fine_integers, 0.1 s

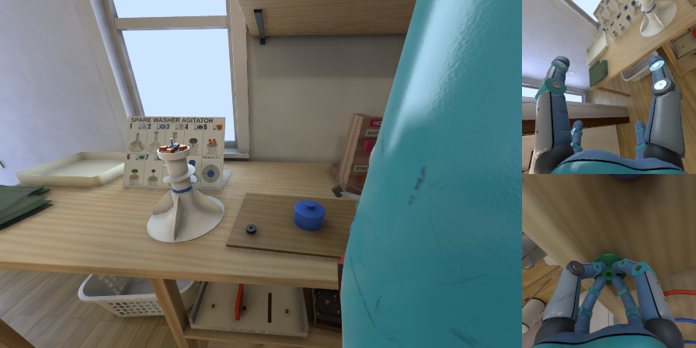R 85 -476 41, 0 -1 -100, -75 -66 0, 17, tips 0 -15 122, 15 0 122, 0 15 122, -15 0 122. L 382 254 458, 70 -53 -48, -66 -74 -15, 126, tips 0 73 123, 73 0 123, 0 -73 123, -73 0 123. Base. Head -57 26. Camera 126 -77 369, 50 -75 -43, -83 -55 0
8466,-47638,4143,28582,-12898,100,1691,0,-1529,12205,1522,0,12233,0,1502,12224,-1507,0,12193,38208,25422,45753,23075,-10055,14461,12610,0,7273,12311,7281,0,12308,0,-7281,12308,-7280,0,12308,0,0,0,-9871,4491

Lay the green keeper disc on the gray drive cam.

8390,-47659,4426,28586,-12903,86,1292,0,-1367,12107,1243,0,12111,0,1226,12093,-1351,0,12078,38226,25408,45741,23074,-10058,14463,12610,0,7274,12311,7281,0,12308,0,-7280,12308,-7280,0,12308,-4,-2,-4,-9867,4492
